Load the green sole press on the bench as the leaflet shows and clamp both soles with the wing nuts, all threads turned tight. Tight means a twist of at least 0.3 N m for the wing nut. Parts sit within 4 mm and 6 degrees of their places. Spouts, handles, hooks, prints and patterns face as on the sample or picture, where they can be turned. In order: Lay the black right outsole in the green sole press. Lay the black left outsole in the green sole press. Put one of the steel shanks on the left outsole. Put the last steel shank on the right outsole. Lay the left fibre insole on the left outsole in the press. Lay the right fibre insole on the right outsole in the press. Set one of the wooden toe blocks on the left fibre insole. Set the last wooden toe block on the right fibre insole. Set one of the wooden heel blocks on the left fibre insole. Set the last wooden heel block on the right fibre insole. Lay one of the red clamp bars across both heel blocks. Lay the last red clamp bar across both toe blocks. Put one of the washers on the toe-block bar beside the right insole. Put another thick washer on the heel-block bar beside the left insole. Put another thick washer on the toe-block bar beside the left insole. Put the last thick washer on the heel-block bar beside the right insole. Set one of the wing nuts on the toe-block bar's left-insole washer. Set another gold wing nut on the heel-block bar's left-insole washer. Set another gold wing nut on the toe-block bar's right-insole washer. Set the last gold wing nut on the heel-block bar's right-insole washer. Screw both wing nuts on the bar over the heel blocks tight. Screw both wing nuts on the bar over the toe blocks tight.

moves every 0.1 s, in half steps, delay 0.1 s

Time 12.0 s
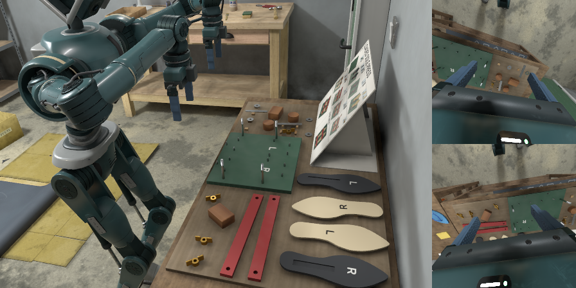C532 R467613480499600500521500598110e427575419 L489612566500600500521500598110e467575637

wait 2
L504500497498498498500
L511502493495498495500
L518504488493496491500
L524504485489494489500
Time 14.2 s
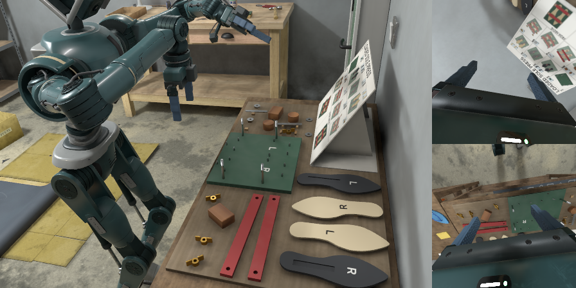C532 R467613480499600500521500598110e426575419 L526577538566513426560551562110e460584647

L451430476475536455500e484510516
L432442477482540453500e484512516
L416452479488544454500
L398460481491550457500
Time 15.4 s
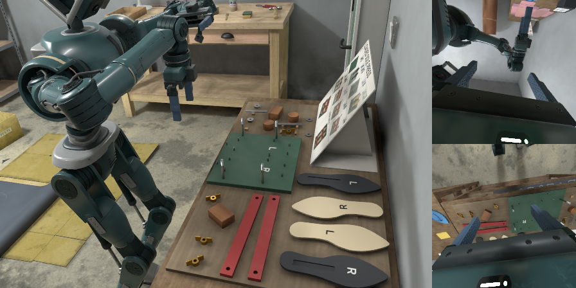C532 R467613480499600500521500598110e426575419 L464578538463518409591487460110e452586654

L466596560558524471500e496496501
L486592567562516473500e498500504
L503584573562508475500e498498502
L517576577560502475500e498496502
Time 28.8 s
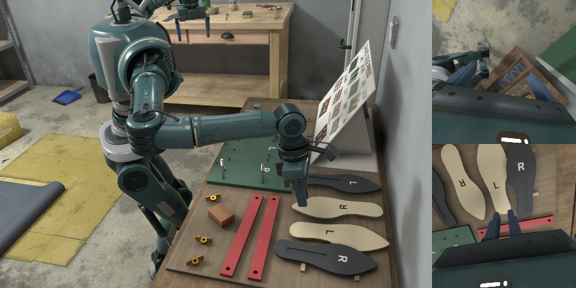C532 R538651421516599494472499404018e454596424 L467612646500600500598500522110e410585686

hold
R500500500500500500497
hold
R500500500500500500497
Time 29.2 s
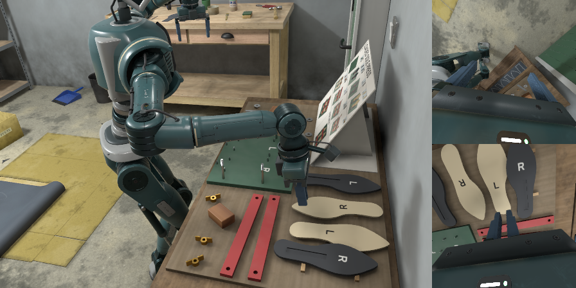C532 R538651421516599494472499404012e454596424 L467612646500600500598500522110e410585686

hold
R500500500500500500497
hold
R502502496500500500540
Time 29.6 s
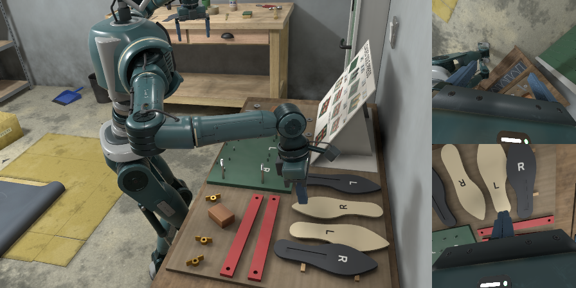C532 R538651421516599494472499404000e454596424 L467612646500600500598500522110e410585686

R506504487502500500540
R512514471506502503540
R520532452507502505540
R526552439509502505540
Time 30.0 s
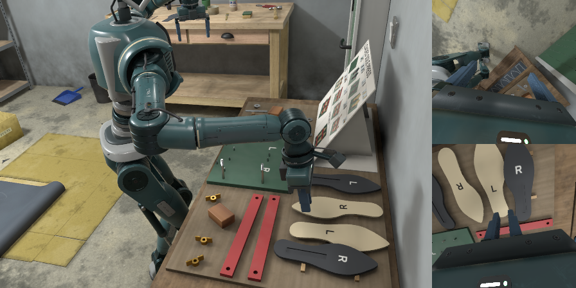C532 R540654415514599497471502404027e458595424 L467612646500600500598500522110e410585686

R526566435511504505540
R523562442509504505540
R517544458504502502538
R511524477
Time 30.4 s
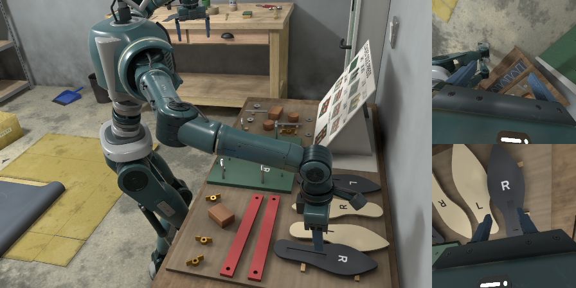C532 R545667402510599504468507405068e472594428 L468612646500600500598500522110e410585686

R503510490500500500500
hold
hold
hold
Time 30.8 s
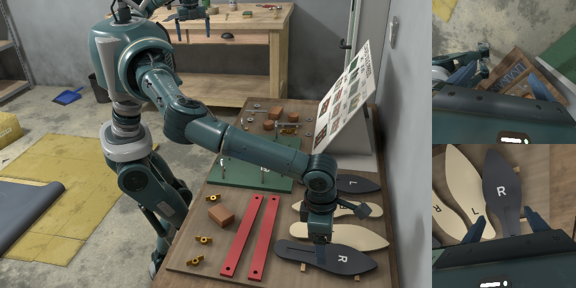C532 R546668402510599504468507405083e473594428 L467612646500600500598500522110e410585686

R500508498
R500518498
R500532498
R500538498
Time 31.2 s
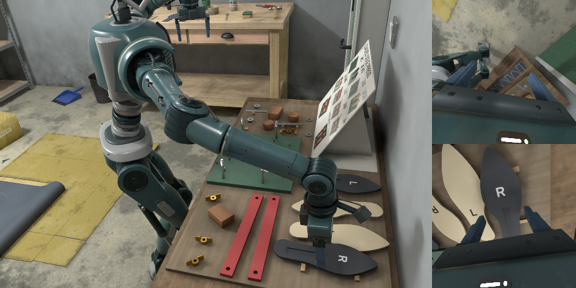C532 R546672401510599504468507405083e475594429 L467612646500600500598500522110e410585686

R498530498
R500516500
R500506500
hold
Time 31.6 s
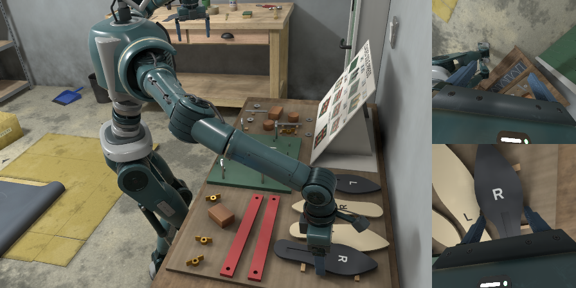C532 R546676401510599504468507405083e477594430 L467612646500600500598500522110e410585686

hold
hold
R500500500500500500497
hold
R500500500500500500497
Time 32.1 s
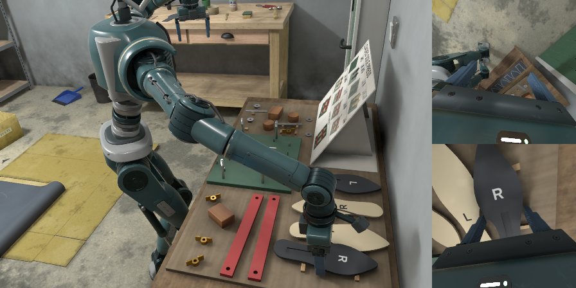C532 R545676401510599504468507405080e477594430 L467612646500600500598500522110e410585686

hold
R500500500500500500497
hold
hold
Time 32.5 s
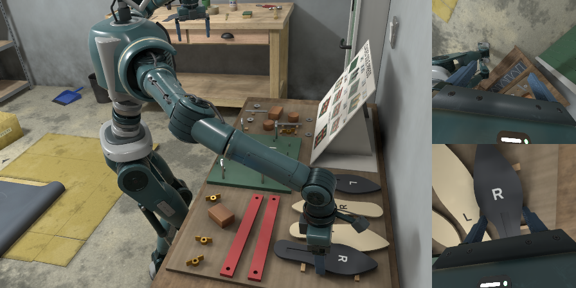C532 R545676401510599504468507405076e477594430 L467612646500600500598500522110e410585686

hold
R500492500
R500478502
R494458519
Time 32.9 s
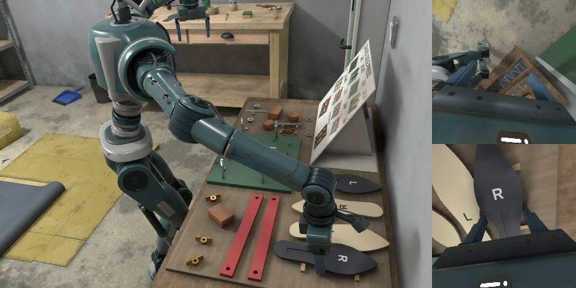C532 R545675401510599504468507405076e476594429 L467612646500600500598500522110e410585686

R484436544
R473420569498498502500e422510480
R464416592e424516482
R460426610498500500500e435514488
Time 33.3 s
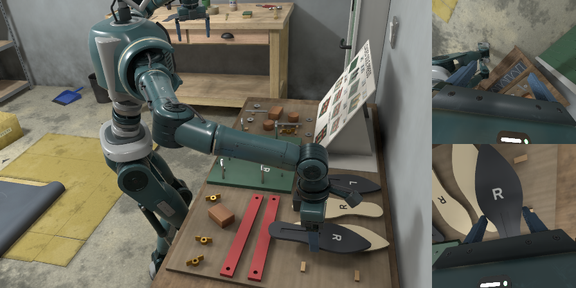C532 R541661413510599503469506405076e461596425 L467612646500600500598500522110e410585686

R455442617498500502500e448510494
R455464621498498502500
R456486624
R457500622500498502500
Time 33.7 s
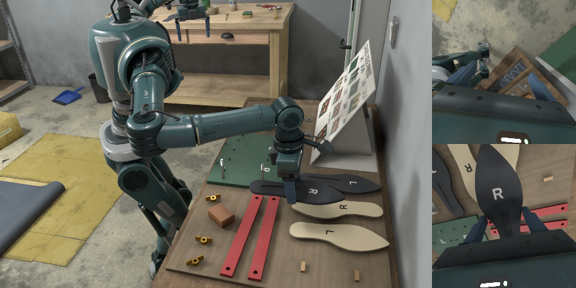C532 R532650438510599500470503405076e452597424 L467612646500600500598500522110e410585686

R454502623500498504500e508500501
R455502621500498504500e522500503
R457502622500498502500e534498504
R457504622500498502500
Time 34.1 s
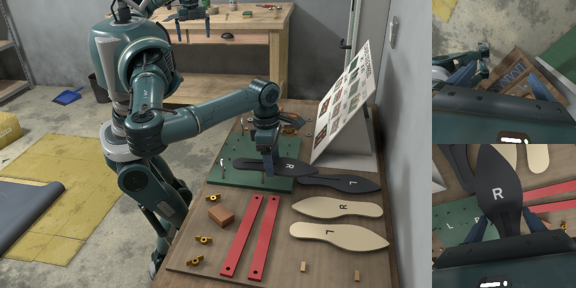C532 R522650464509600498470501404076e455596424 L467612646500600500598500522110e410585686

R457508618
R463520602500498504500
R470538577
R482556546
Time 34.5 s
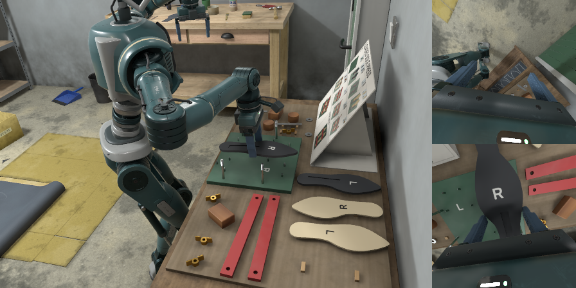C532 R514652488509600497471499404076e469593427 L467612646500600500598500522110e410585686

R493566521
R497560506
R500544502500500500500
R500524500500500500497
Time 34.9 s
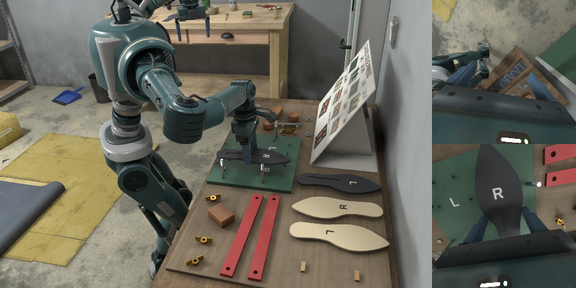C532 R512666492508600497471499404076e474593429 L467612646500600500598500522110e410585686

R500508500
hold
hold
hold
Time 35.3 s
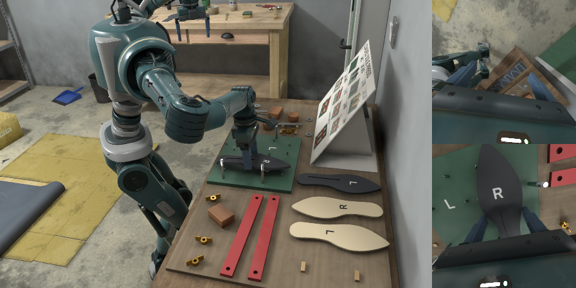C532 R512668492508600497471499404075e474593429 L467612646500600500598500522110e410585686

hold
R500502500502500500500
R502506502504502500500
R501510504506502503500
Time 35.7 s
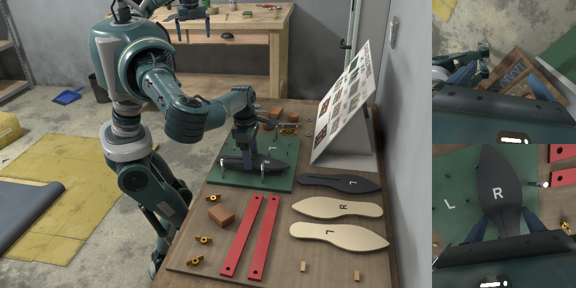C532 R512668492508600498471501404075e474593428 L467612646500600500598500522110e410585686

R503510504
R502510502502500500497
R500510500
R500510500500500500497
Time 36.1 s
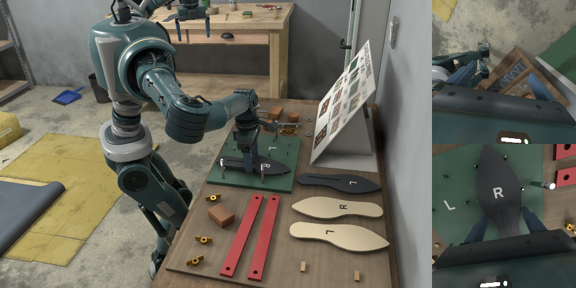C532 R512670492507600501471503404071e474593429 L467612646500600500598500522110e410585686

R500512500
R500510500500500500497
hold
R500500500500500500497
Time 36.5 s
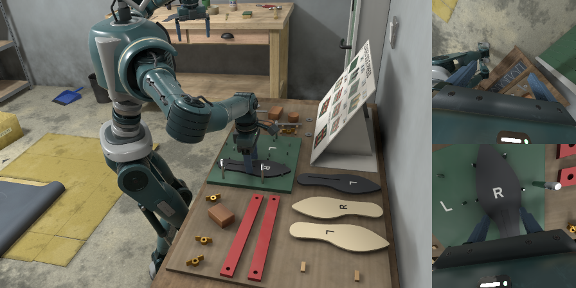C532 R512672492506600501471502404065e475594429 L467612646500600500598500522110e410585686

R500500500
R500500500500500500497
hold
R500500500500500500497
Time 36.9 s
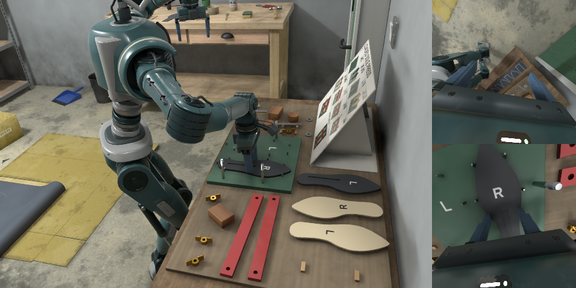C532 R512672492506600501471502404059e475594429 L467612646500600500598500522110e410585686

hold
R500500500500500500497
hold
R500500500500500500497
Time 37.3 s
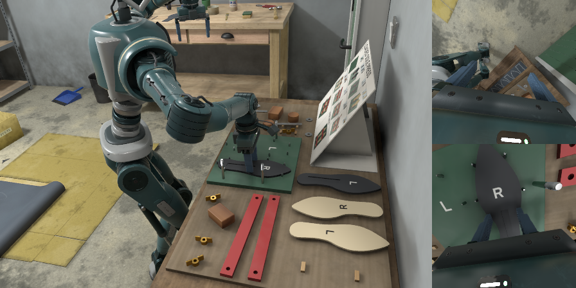C532 R512672492506600501471502404053e475594429 L467612646500600500598500522110e410585686

hold
R500500500500500500497
hold
R500500500500500500497
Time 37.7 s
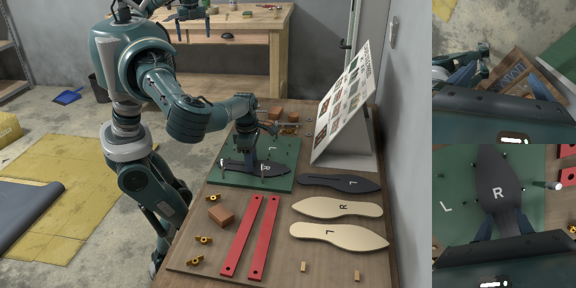C532 R512672492506600501471502404047e475594429 L467612646500600500598500522110e410585686

hold
R500500500500500500497
hold
R500500500500500500497
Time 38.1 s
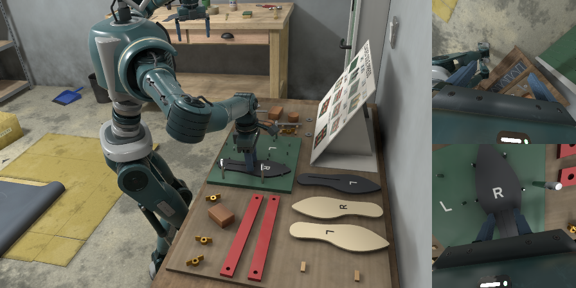C532 R512672492506600501471502404041e475594429 L467612646500600500598500522110e410585686

hold
R500500500500500500497
hold
R500500500500500500497
